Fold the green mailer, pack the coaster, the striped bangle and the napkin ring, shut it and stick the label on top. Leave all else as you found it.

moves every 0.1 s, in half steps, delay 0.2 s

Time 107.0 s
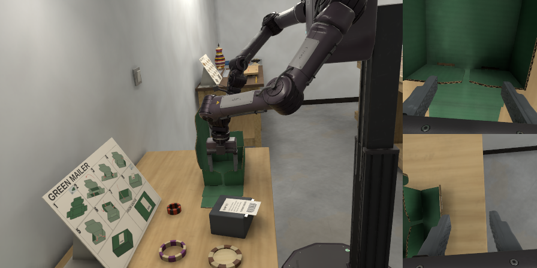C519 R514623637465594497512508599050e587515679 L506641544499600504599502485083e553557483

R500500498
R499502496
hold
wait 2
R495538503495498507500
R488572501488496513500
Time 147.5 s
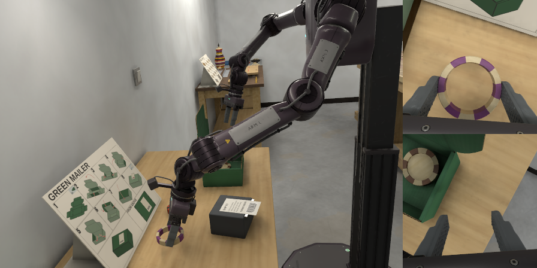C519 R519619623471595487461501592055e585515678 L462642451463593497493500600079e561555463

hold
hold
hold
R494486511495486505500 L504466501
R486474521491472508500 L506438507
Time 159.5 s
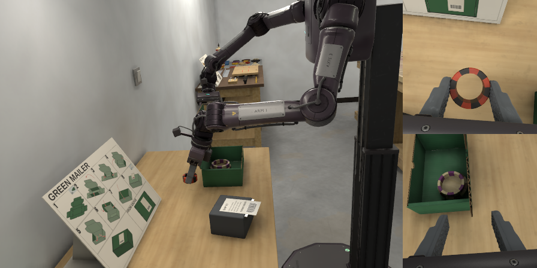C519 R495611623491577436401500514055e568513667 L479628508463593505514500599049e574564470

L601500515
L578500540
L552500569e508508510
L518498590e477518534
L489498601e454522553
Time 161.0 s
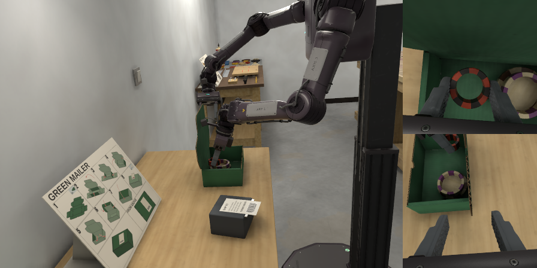C519 R495611623491577437401500514055e568513667 L497641561463593504514501599049e571569488

L505542495
L503524495502498500510
L502510498502500500509
hold
hold
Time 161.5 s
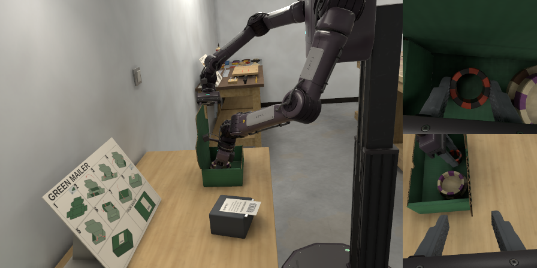C519 R495611623491577437401500514055e568513667 L497655560463593505513500599049e568568491

hold
L503500497
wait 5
L500500498
hold
hold
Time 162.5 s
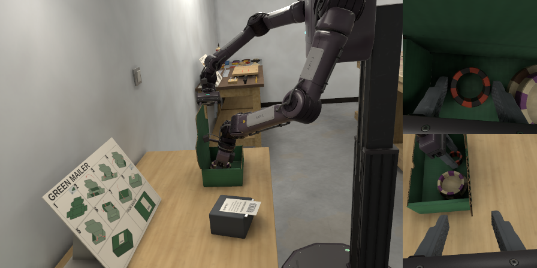C519 R495611623491577437401500514055e568513667 L498655560463593505514500599058e568568491

L502498498
hold
L503494497
L512468497
L522440495
L529418492
L532408489
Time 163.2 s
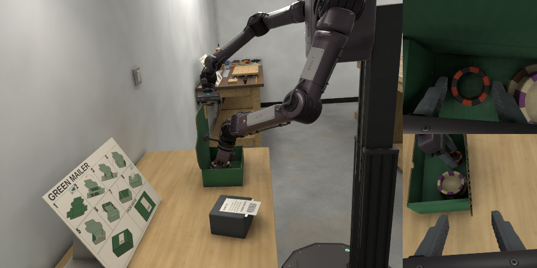C519 R495611623491577436401500514055e568513667 L498653560463593506514500599058e569568489

L522416479500506502500
L512430471502514502497
L503448465505524503500e524498470
L495462460505532505500
L490470455505536505500
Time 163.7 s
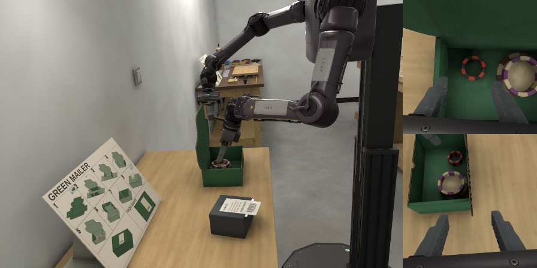C519 R496611623491577436401500514055e568513667 L504632557462592508518499598058e578570480

L490472453507536505500
L490474455507534505500
L490474455505534503500
L488472454505536503500
L488472454507536505500
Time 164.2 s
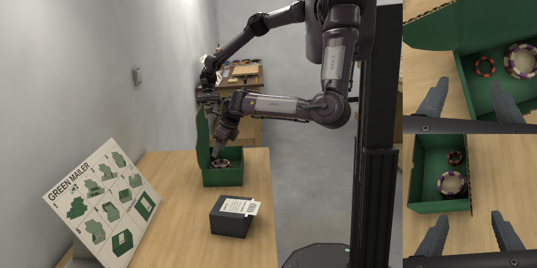C519 R495611623491577437401500514055e568513667 L502622545464589526550495586055e582567469

L490474453507534505500
L491474451507534505500
L492472453507534505500
L490472455505534505500
L489474457505536505500
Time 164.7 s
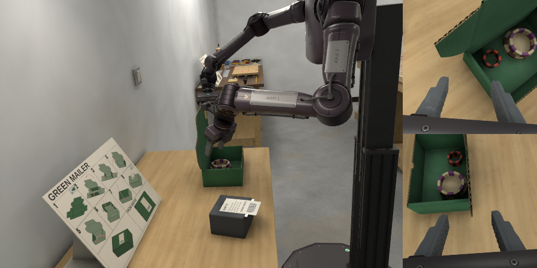C519 R495611623491577437401500514055e568513667 L498614532472586542576493564055e580560459

L490478461507536505500
L486482472507534505500e459468489
L482486483507534505500e447464493
L479494496505536505500e440468507
L476500511505536505500e433474523
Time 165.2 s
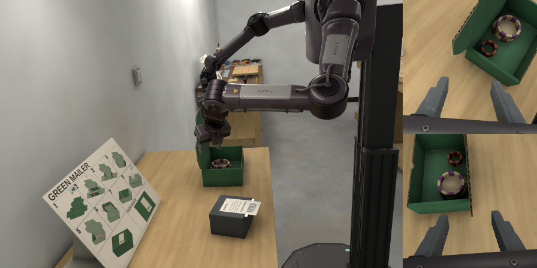C519 R495611623491577437401500514055e568513667 L495608521485582555594494535055e573552453

L471506525507534505500e426478536
L470512533507534505500e421476550
L470512539505534505500e419472561
L471510535503530505500e424468566
L484504520503518503500e451478546
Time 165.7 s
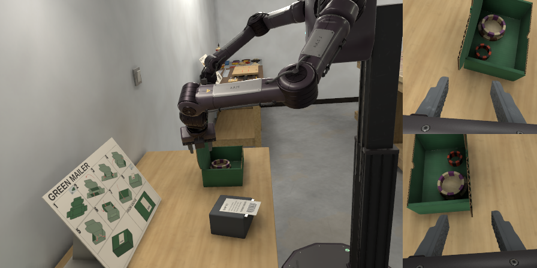C519 R495611622491577437401500514055e568513667 L487609525502578563600497501055e555544459

hold
hold
L505498497
hold
hold
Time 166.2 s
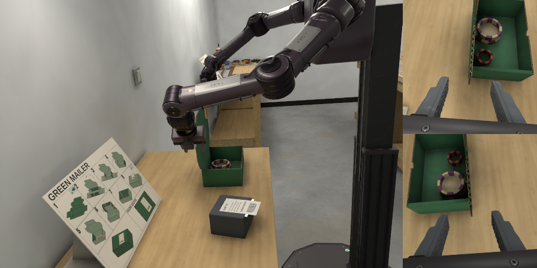C519 R495611623491577437401500514055e569513667 L482611530509576564599500486055e545540467

hold
L503498503
hold
hold
hold
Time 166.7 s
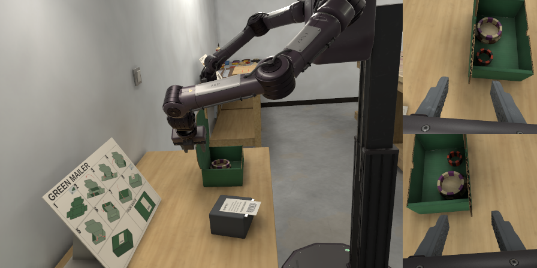C519 R495611623491577437401500514055e568513667 L482611530509576564599500486055e545540467

hold
R499516486500502500489 L505516513498500500490
R496532474500502500462 L506534527498502500462e485498526
R498536470 L508538529
R497530476500500500460 L505528523500500500460
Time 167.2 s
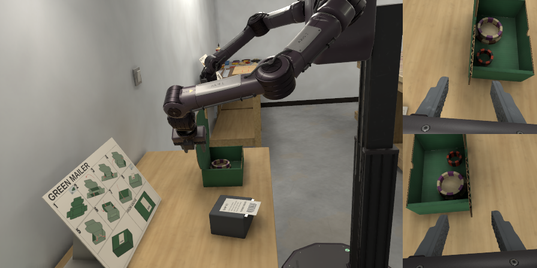C519 R495612622491577437401500514055e568514667 L482612531509577564599500486055e545540468

R502520483500500500460 L508520517
R502506491500500502469 L506508509500500502468
R505500495
hold
L504498499
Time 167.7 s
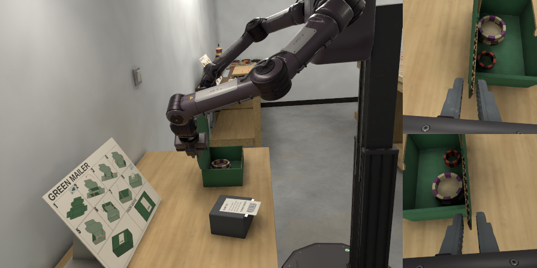C519 R494620616491577437401500514009e565519663 L483620537509577564599500485010e544542472

R502500500500500500495 L504498499500500500495
hold
L502498500
hold
hold
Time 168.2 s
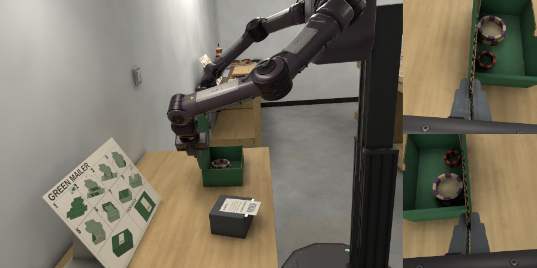C519 R494620616491577437401500514002e565519663 L483620537509577564599500485002e544542472

hold
R502500500
hold
L504498499
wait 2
R510500498500516500500 L510498498500484500500
R516500497500534500500 L518498498500468500500
R522500495500540500500 L524498499500462500500
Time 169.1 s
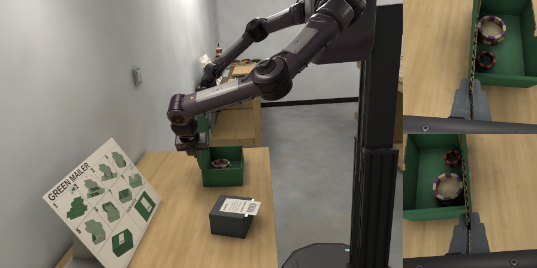C519 R494620616490577437401500516002e565519662 L483620537508577564599500487002e544542472

R519500494498538500500 L522498499500462500500
R517500494498538500500 L517498502500462500500
R515500493498538500500e535506521 L515500503502462500500
R513500493500538500500 L515500505502462500500
R512500491500538500500 L515500505502462500500
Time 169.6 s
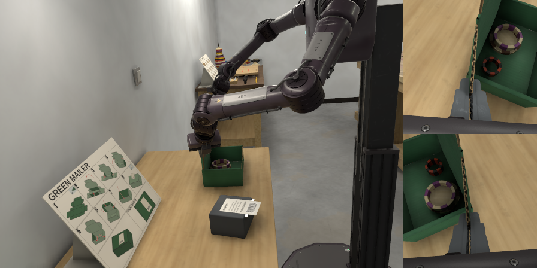C519 R499620614468577445413500550002e579521673 L488619537485577562597501523002e560549458

R514500491498540500500 L516498507500462500500
R514500491498538500500 L516498507500462500500
R512500489500538500500 L516500509500462500500
R512500487500538500500 L514500509502462500500
R510500488500538500500 L514500509502462500500
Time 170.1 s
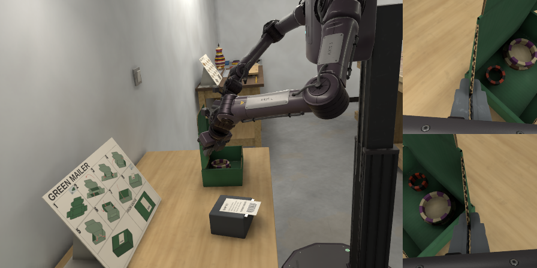C519 R502620612450577459437500577002e587523677 L492619539463577553583501556002e573553453

R510500488500536500500e494514491 L512500510500464500500
R509500486500538500500e489516488 L513500512500464500500
R507500486500538500500e486520485 L511500512500462500500
R507500486500536500500 L511498512500462500500
R505500487500536500500 L509500512500464500500
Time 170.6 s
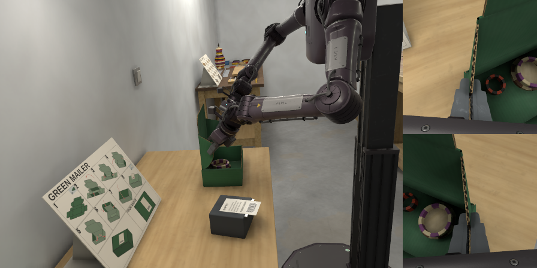C519 R504620608440577478465500594002e588527676 L495620542448576538560501580002e581558455

R507504486500536508500 L511502514504464507500
R511508485501534516500 L517506511505466515500
R517510484500530520500e477530470 L521508510506470519500e486510521
R517512486499528525500e463526461 L520512508507472523500
R515514486500526527500e452528447 L518514506507474525500
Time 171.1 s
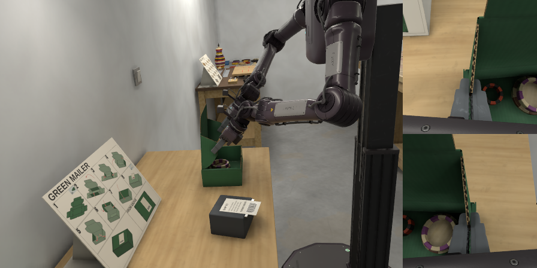C519 R506621603430571502502499600002e585535670 L499621546432571518526501596002e584563461

R518516488500522529500 L517516504510478527500
R519520492501516533500 L519518502511484530500
R520522496503508534500e477556415 L520522498507490533500
R518522496505502534500e515572427 L519522494505496534500
R518522496507498533500e547578443 L517522492505500534500
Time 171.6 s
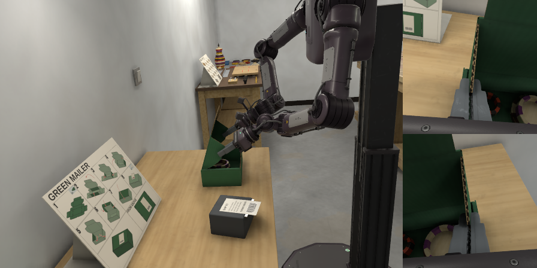C519 R511625600414549517521504598002e572543654 L503625547413548508508498600002e584568472

R514520497507498531500e584582461 L513522493505502532500
R513518503508498527500e594572469 L511520496504502528500
R511512506506500517500e559540481 L510512498501502516500
hold
L500500498502498500500
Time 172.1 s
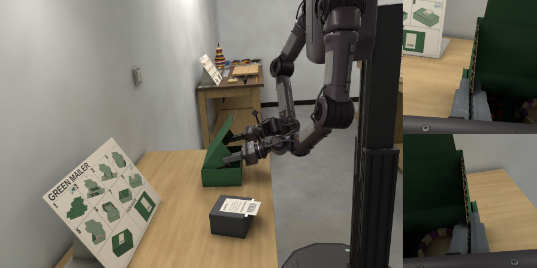C519 R514631600404524517518504598002e587563640 L507631546403523510510497599002e588572481

hold
R502498500500500500500
hold
hold
hold
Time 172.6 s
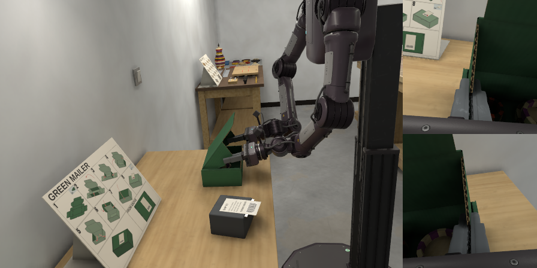C519 R515632600404522517518504598002e589565639 L507631547403521511511498599002e589573482

R502498500500500500520
hold
hold
hold
hold
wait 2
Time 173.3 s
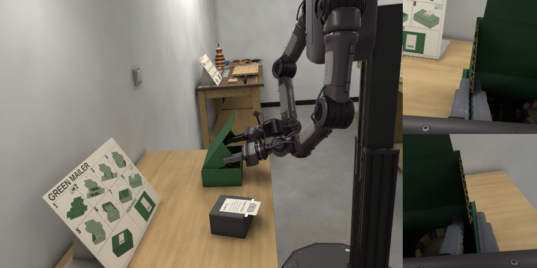C519 R515631600404522517518503598022e589565639 L507631546403521510510497599002e589573482

R520496496500502502500e531512501
R541490493e565522508
R564484501e584518519
R572480509502500500500e590508528
R551478526507490494500e571486554
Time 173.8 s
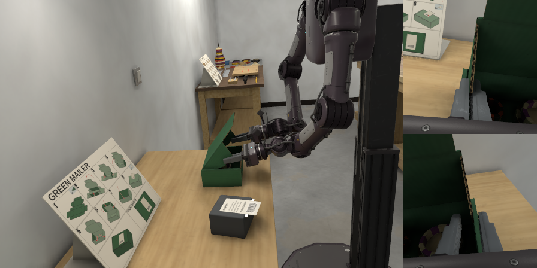C519 R521630599404521517519504598022e596567640 L507631546403521510510497599002e589573482

R517474539512478489500e543458587
R498472546515472484500e525440597
R496472546517472482500e512428594
R498472546517472482500
R499472543515472483500
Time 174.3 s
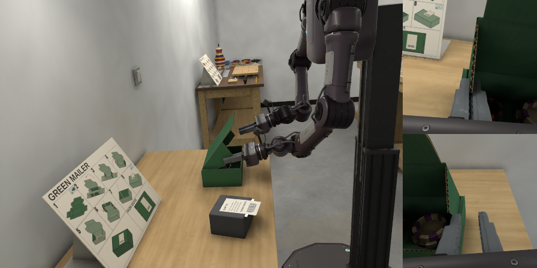C519 R529624608405530505503493600022e613560658 L507631546403521510510497599002e589573482

R498470537515472483500
R495470532517472482540
R489468525517472484540
R483466518515472483540
R479464509515472483540
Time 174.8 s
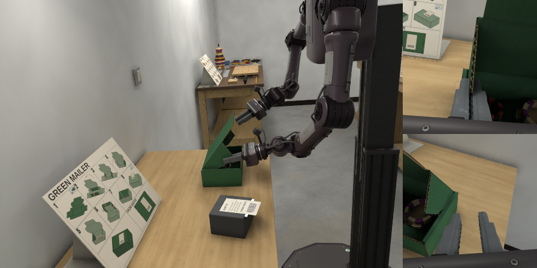C519 R527616619413547486474479594022e614537678 L507631546403521510510497599002e589573482

R476462501517472482538
R472460492517472482500
R468460486517472482500
R468460486516472480500
R468458486516472480500
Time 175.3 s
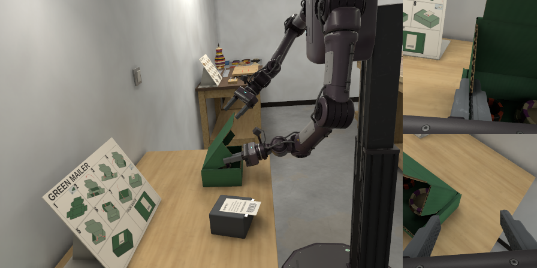C519 R520606621427563473447473580077e615520685 L507631546403521510510497599002e589573482

R470460484517472482500
R470462484517472482500
R473464481516472480500
R476468476516474480500
R479474458517474484500e414502474
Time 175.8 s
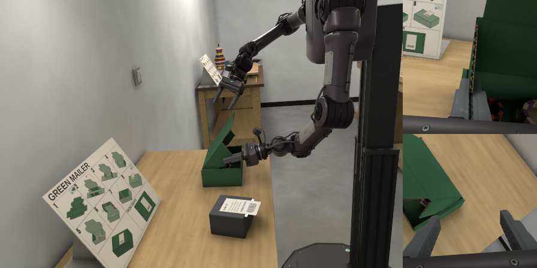C519 R511595617447579467423473558077e606517684 L507631546403521510510497599002e589573482

R476478438518474488500e404502463
R480490416519478492500e400508452
R489504402517480494500
R494508395516480497500
R494510395514482497500
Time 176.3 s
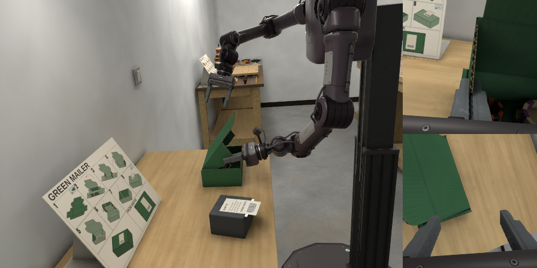C519 R504590601465589471409476535077e583518676 L507631546403521510510497599002e589573482

R492510395514482497500
R494510399513482495500
R519522428509488496500
R544538468503496497500
R550544493499500496500e509518502
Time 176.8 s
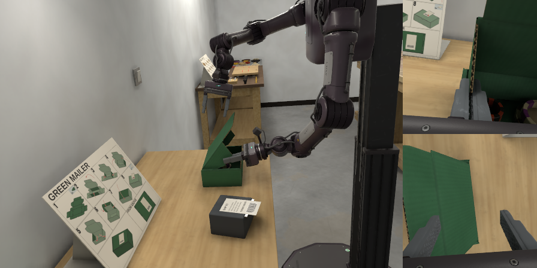C519 R502593573473594477404476515077e560522654 L507631546403521510510497599002e589573482

R535540501499500496500
R521542502500500492500
R513548501499500488497
R513552501499500488500
R516550501499500488487
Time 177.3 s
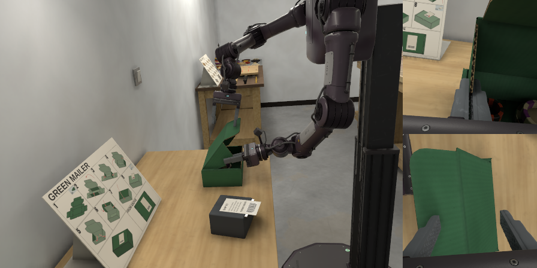C519 R511604571479595477403482514077e559526652 L507632546403520510510497599002e589573483

R515546501497498486500
R503540503497500488486
R497536505500500490500
R489528504501500496490
R489522504502500508500
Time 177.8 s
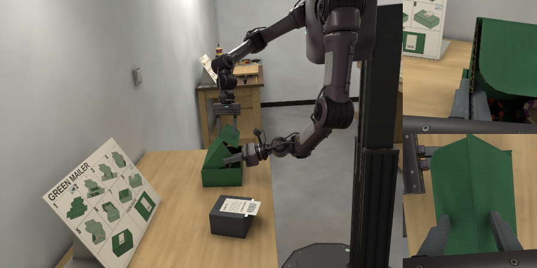C519 R513615570490596475401494514051e559531648 L507632546403520510510497599002e589573483

R493522504503500522490
R493520504504500528493
R495518503506500525500
R495514503505500522500
R495512503502500518497
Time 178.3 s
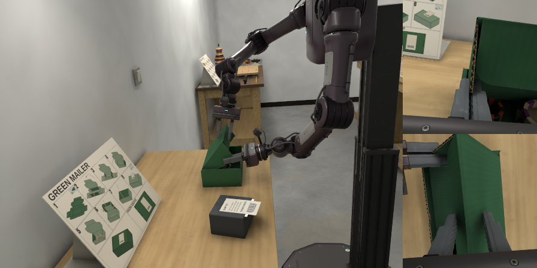C519 R509618571479595477403481514034e561532649 L507632546403520510510497599002e589573483

R497508503501500512500
R498506502501500504497
R498504502
hold
R502504502500502500500
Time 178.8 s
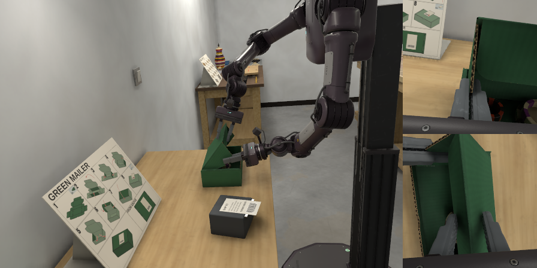C519 R508619571465591479406467513032e563534652 L507631546403521510510497599002e589573482

R502504502500502500497
R500504502500500500509
hold
hold
hold
hold
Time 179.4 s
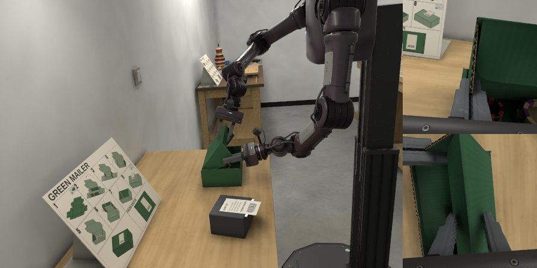C519 R508620571465591479406467514033e563534652 L507631546403521510510498599002e589573482

hold
L504498499502500500520
hold
hold
L502498500500502500500
hold
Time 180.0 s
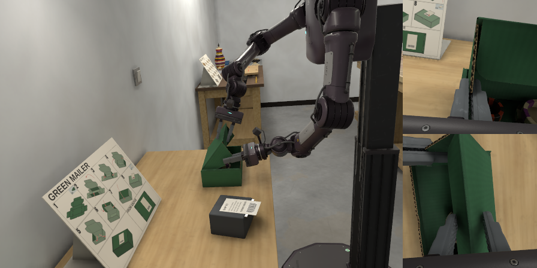C519 R508620571465591479406467513033e563534652 L507631546403521510509497600009e589573482

hold
L510498500
L532494497
R504506501500500502510 L553488491
R510516500500500510505e505502505 L567484477e545496472
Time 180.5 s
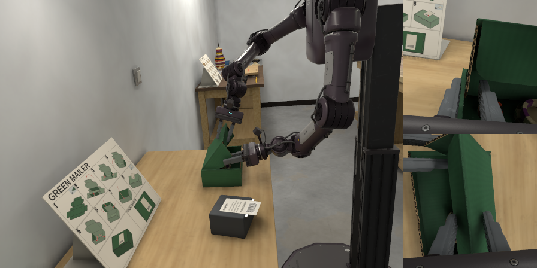C519 R508620571465591479406467513033e563534652 L508631546403521511510497599022e589573482

R518524498501498516509 L568484463496502501511e559490461
R524530497502498520500 L555486451482508504500e553482452
R526534496503500522513 L542488446473512506500e537476445
R522534497503500524500 L537490443470514504500e529472443
R520534498503500524500 L537490443468514505500e530466442
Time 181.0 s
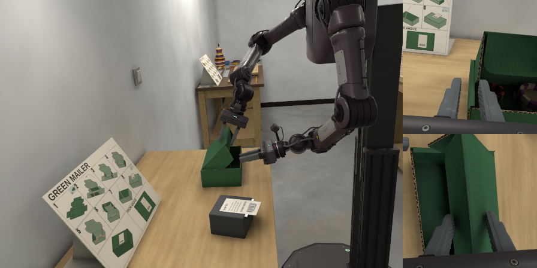C519 R511624571455587480411457512044e566535654 L524628538403521512513503599022e601570472

R518534500503500524500 L539488442468514505500e533464446
R516530501502500518507 L541488442470514504500e522462448
R513520501501500504500 L541490442470514504500
R506510501499500488511 L539490442468514505500
R508506500496500474500 L537490443468514505500e513458456
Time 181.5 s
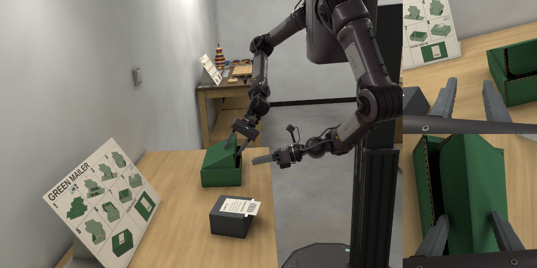C519 R516632570439577482421440511054e566538652 L533625524404522518524530592033e609560456

R510502500495500466509 L535490443470514504500e514456460
R511498502494500464500 L532492442470514504500e500456461
R513498501496500464500 L526492441468514505500e488460466
R516502501496500464500 L521496438468512505500
R516504499495500466500 L515498437468512505500e496458470
